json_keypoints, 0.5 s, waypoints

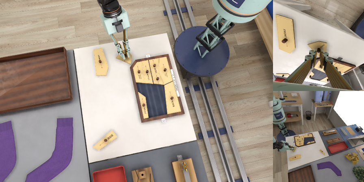R 721 -169 37, 12 46 -88, -97 25 0, 13. Base. Camera 1005 242 1033, -19 -20 -96, -77 64 2
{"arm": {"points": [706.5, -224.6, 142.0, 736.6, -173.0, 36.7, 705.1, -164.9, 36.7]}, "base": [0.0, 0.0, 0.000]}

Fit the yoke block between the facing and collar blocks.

{"arm": {"points": [705.6, -219.1, 176.8, 731.7, -167.6, 71.1, 712.6, -161.7, 71.2]}, "base": [0.1, 0.0, 0.000]}
